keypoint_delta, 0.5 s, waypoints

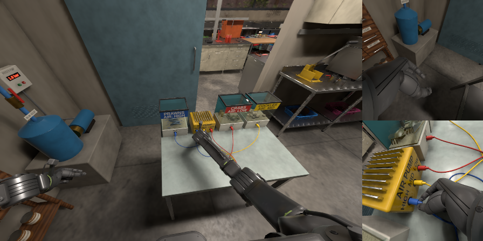R 117 642 557, -41 56 71, 86 50 11, 0, tips 10 32 104, 13 48 106, 6 38 55, -9 35 48, -18 34 44. L -448 540 237, 51 77 39, 83 -34 -43, 15, tips 13 -20 104, 13 -59 105, 5 -36 62, -8 -34 56, -18 -33 50. Base. Camera 684, 0 68 73, 100 0 0

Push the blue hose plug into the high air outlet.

R518470465454489474514523492t503475500i500525499m499499507r500498507l501499504 L499502504504498497496501501t500500500i500500500m500500500r500500500l500500499 B501500501
